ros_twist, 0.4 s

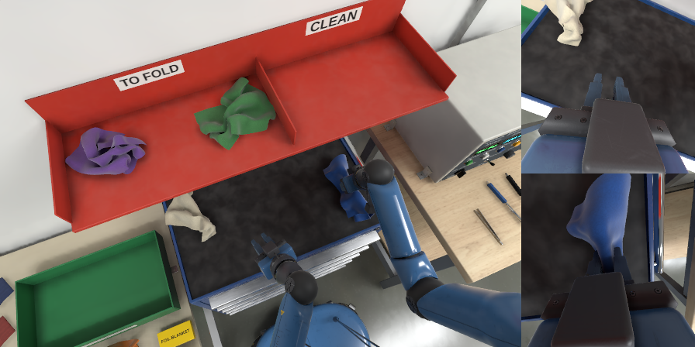R 534 -248 41, 30 -1 -96, 0 -100 1, 22. L 453 93 88, 75 17 -64, 23 -97 0, 24. Base. Camera 238 157 991, 42 -14 -90, -37 -93 -2

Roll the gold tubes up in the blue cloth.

right_twist: {linear: {x: 0.000, y: -0.003, z: -0.009}, angular: {x: 0.00, y: 0.02, z: 0.00}}
right_gripper: {position: 0.050}
left_twist: {linear: {x: 0.000, y: 0.000, z: 0.000}, angular: {x: 0.00, y: 0.00, z: 0.00}}
left_gripper: {position: 0.024}
cmd_vel: {linear: {x: 0.000, y: 0.000}, angular: {z: 0.000}}
